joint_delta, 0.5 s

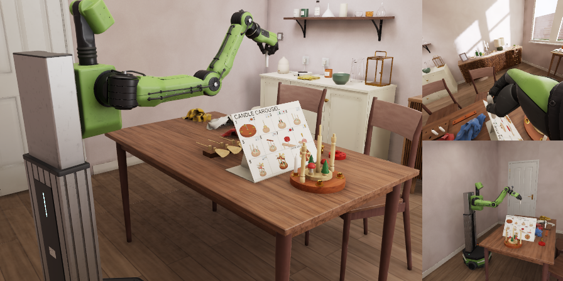R joints 83 9 64 -91 56, 765 -234 514, 54 41 -74, 64 -77 3, 7, tips 15 35 124, 23 57 126, 6 57 125, -10 44 55. Torso joints 642. Base. Camera -689 -1287 672, 69 66 -30, 69 -73 -2

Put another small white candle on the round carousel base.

R390558609496540493t502511497i499493497m500497499r500500500 B500500500
